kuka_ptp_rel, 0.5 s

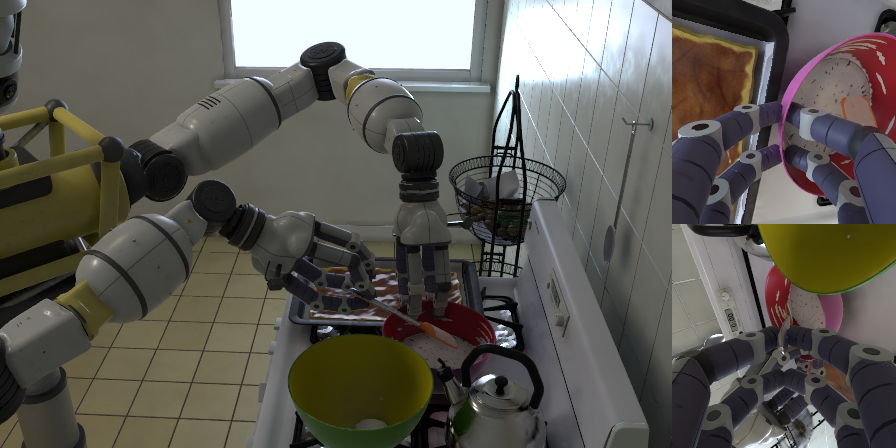R joints 88 -15 -78 89 42 -66 -111, 596 496 233, 50 68 -53, -49 -28 -82, 2, tips 29 -14 234, 29 14 234, -29 9 233, -29 -9 233. L joints 2 106 -2 111 -71 65 -13, 603 664 105, 29 -17 -94, 81 -49 34, 0, tips 29 10 234, 29 -11 234, -29 -11 233, -29 13 234. Torso joints 607. Camera 1507 -308 1038, -68 55 -48, 63 77 -1

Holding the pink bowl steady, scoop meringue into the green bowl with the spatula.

R: PTP_REL {A1 -3.30, A2 -0.41, A3 -3.71, A4 -0.93, A5 -3.72, A6 2.45, A7 1.81}
R: GRIP(0.0)
